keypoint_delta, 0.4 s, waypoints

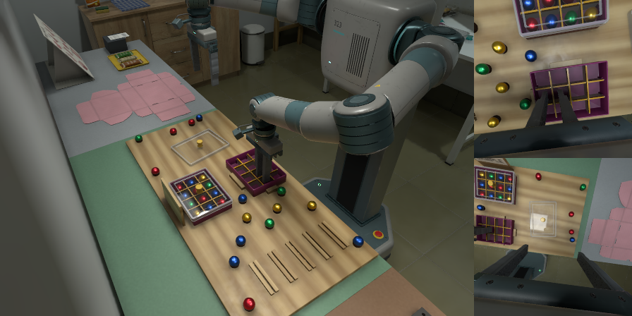R -127 525 1090, 0 100 0, -53 0 85, 128. L 62 748 800, 0 100 0, -52 0 85, 26. Base. Camera 791, -2 64 77, 100 3 0

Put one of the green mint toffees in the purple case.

R500500500 L500481499493500515508500487 B500500500
